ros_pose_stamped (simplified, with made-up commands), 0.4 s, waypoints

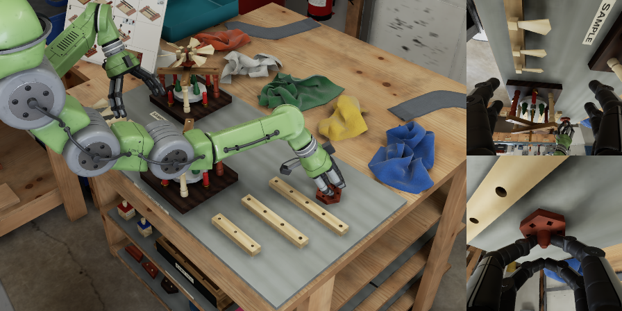R 705 -401 911, 42 -32 -85, 61 79 0, 14, tips 18 -15 146, 18 15 146, -18 6 143, -18 -5 143. L 493 141 1007, 4 -50 -87, 100 8 0, 126, tips 18 71 147, 18 -71 147, -18 -71 147, -18 71 147. Base. Camera -177 -999 1885, 51 57 -64, 73 -68 -2
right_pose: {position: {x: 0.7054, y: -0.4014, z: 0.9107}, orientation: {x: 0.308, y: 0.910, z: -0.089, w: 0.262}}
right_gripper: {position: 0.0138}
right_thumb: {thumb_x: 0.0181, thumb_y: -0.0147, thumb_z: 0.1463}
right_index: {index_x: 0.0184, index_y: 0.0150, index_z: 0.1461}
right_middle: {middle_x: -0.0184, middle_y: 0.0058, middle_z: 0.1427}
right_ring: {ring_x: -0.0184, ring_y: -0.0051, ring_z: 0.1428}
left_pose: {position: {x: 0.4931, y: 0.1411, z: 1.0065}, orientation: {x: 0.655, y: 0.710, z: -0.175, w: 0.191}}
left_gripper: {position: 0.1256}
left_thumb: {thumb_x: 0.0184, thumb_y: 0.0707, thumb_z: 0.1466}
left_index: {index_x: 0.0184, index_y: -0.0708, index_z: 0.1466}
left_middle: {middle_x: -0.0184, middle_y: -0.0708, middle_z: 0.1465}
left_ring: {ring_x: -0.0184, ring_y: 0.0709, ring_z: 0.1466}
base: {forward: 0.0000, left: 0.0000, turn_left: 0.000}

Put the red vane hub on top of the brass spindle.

right_pose: {position: {x: 0.7042, y: -0.3992, z: 0.9467}, orientation: {x: 0.301, y: 0.913, z: -0.088, w: 0.262}}
right_gripper: {position: 0.0001}
right_thumb: {thumb_x: 0.0181, thumb_y: -0.0078, thumb_z: 0.1434}
right_index: {index_x: 0.0184, index_y: 0.0051, index_z: 0.1432}
right_middle: {middle_x: -0.0184, middle_y: 0.0059, middle_z: 0.1437}
right_ring: {ring_x: -0.0184, ring_y: -0.0061, ring_z: 0.1428}
left_pose: {position: {x: 0.4929, y: 0.1412, z: 1.0067}, orientation: {x: 0.655, y: 0.710, z: -0.175, w: 0.191}}
left_gripper: {position: 0.1254}
left_thumb: {thumb_x: 0.0184, thumb_y: 0.0709, thumb_z: 0.1468}
left_index: {index_x: 0.0184, index_y: -0.0703, index_z: 0.1461}
left_middle: {middle_x: -0.0184, middle_y: -0.0703, middle_z: 0.1461}
left_ring: {ring_x: -0.0184, ring_y: 0.0704, ring_z: 0.1461}
base: {forward: 0.0001, left: 0.0000, turn_left: 0.000}
